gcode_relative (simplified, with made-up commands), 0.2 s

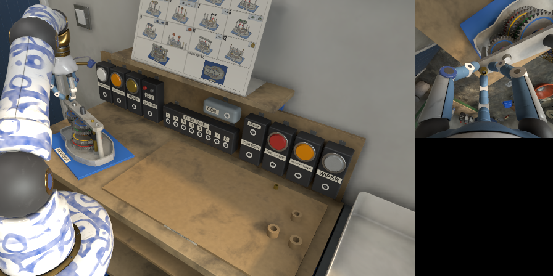R 487 457 164, 0 1 -100, -96 -29 0, 21, tips 0 -18 147, 15 9 146, -16 9 146. Base. Camera -125 -476 685, 72 42 -55, 54 -84 7

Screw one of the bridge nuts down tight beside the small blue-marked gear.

G91 G1 X0.0 Y0.0 Z0.0 A0.0 B0.0 C-0.4 S18.0
M100 (thumb) 0.0 2.5 0.0
M100 (index) -2.0 -1.4 0.0
M100 (middle) 2.6 -1.1 -0.3
